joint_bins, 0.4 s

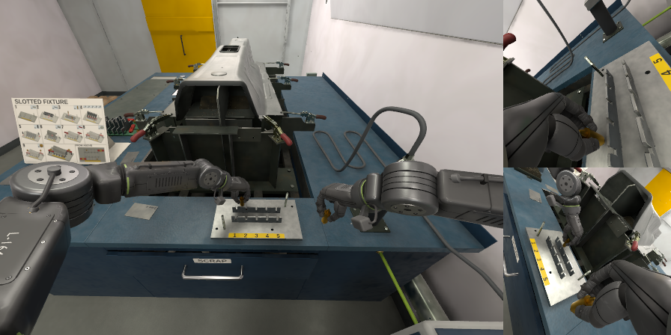R joints 122 70 -124 137 69 -51 45, 422 -186 937, 0 0 -100, 87 50 0, 7, tips 12 29 104, 20 48 105, 4 50 105, -8 36 47, -19 35 43. L joints 87 28 -112 81 98 -27 -13, 584 35 801, 5 -3 -100, -49 87 -6, 8, tips 12 -28 104, 20 -48 105, 5 -49 106, -8 -36 47, -18 -35 43. Torso joints 651. Base. Head 0 40. Camera 139 -1 1331, 76 0 -65, 0 -100 0

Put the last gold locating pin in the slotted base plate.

128 128 128 128 128 128 128 0 128 128 128 128 128 128 128 128 128 128 128 128 128 128 128 124 127 129 125 128 129 125 0 128 128 128 128 128 128 128 128 128 128 128 128 128 128 128 128 128 128 128 128 128
